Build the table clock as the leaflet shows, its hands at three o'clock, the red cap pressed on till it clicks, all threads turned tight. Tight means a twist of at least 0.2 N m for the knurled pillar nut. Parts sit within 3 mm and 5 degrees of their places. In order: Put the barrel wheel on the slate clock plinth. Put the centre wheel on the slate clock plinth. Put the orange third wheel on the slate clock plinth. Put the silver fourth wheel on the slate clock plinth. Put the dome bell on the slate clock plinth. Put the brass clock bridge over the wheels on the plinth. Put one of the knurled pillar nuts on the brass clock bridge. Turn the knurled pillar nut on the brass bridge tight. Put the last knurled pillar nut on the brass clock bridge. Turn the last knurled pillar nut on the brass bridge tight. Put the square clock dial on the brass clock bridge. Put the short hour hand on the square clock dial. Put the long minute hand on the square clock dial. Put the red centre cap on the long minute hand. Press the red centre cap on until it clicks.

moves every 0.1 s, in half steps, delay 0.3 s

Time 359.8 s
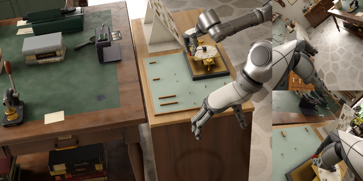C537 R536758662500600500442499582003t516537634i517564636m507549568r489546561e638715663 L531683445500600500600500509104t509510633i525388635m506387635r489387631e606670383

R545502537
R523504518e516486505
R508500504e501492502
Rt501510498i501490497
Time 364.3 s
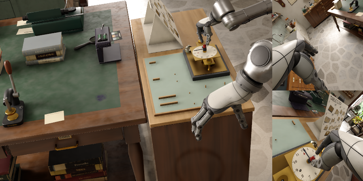C537 R550756674500600500442500582005t516535635i517566636m507547580r489544571e653707668 L531683445500600500600500509104t509510633i525388635m506387635r489387631e606670383

R503496498t501505500i501493500
Rt501505500
Rt501506498i501493498
R502502499t502519493i503481493m500500497r500500498
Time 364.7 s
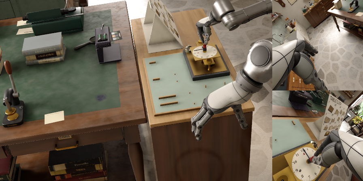C537 R550756674500600500442500582000t517542635i518558636m507547580r489544571e653707668 L531683445500600500600500509104t509510633i525388635m506387635r489387631e606670383

R502508499t501510497i501491497r500500497
R502512499t500503499i500498499m500500496r500500497
R503510498t500502499i500502500m500500497r500500497
R503510498m500500499r500500499
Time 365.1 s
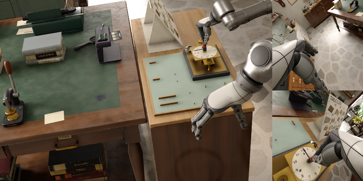C537 R550757674500600500442500582000t517543635i518554635m507547578r489544569e653708668 L531683445500600500600500509104t509510633i525388635m506387635r489387631e606670383

R504514499t502511497i502492497m500500501r500500501
R504514499r500500501
hold
hold
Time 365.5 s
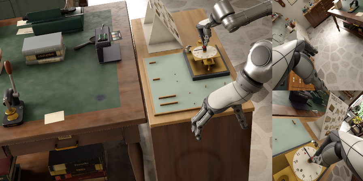C537 R549758674500600501442499582000t517541635i519553635m507547576r489544568e653709668 L531683445500600500600500509104t509510633i525388635m506387635r489387631e606670383

R503496498t501512497i500492497
R503482498t501509498i500494498
R502482499t501504499i500501500m500500501r500500501
Rt500500499i500504501m500500502r500500502
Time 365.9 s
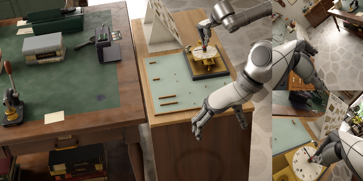C537 R550758674500600501442499582000t517541635i519553635m507547577r489544568e653709668 L531683445500600500600500509104t509510633i525388635m506387635r489387631e606670383

Rt499497499i499506501m500500503r500500502
R503496498t499494499i498513502r500500502
Rt499492499i498515501
Rt498490499i498514500
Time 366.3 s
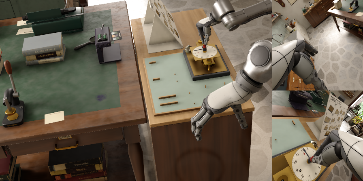C537 R550756674500600500442500582000t517540635i519554635m507547579r489544570e653708668 L531683445500600500600500509104t509510633i525388635m506387635r489387631e606670383

Rt499494500
Rt500498500
Rt500501500
R503498498t500502500
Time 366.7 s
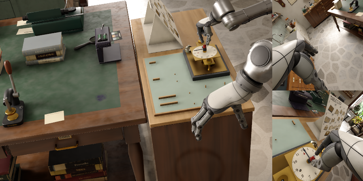C537 R550756674500600500442500582011t515530634i516568636m507547580r489544571e653708668 L531683445500600500600500509104t509510633i525388635m506387635r489387631e606670383

R503506498
R502512499
R502516499e497504500
R502514499
R504506499
